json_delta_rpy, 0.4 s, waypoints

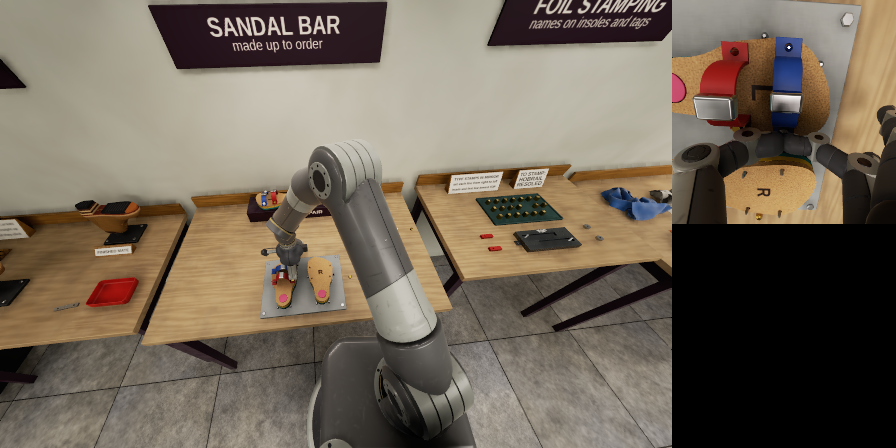R 486 319 877, 1 0 -100, 100 10 1, 0, tips 0 -11 154, 30 107 170, 0 7 157, -30 106 171. Base. Camera 17 155 1701, 65 -1 -76, -1 -100 0

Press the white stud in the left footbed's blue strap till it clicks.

{"arm": {"position": {"x": -0.6, "y": -16.6, "z": 15.4}, "rotation": {"roll": -0.2, "pitch": 0.2, "yaw": -1.0}, "grip": 0.15, "thumb": {"thumb_x": 0.0, "thumb_y": -13.4, "thumb_z": 4.8}, "index": {"index_x": 0.0, "index_y": 17.2, "index_z": -12.7}, "middle": {"middle_x": 0.0, "middle_y": 14.9, "middle_z": 3.7}, "ring": {"ring_x": 0.0, "ring_y": 18.8, "ring_z": -14.0}}}
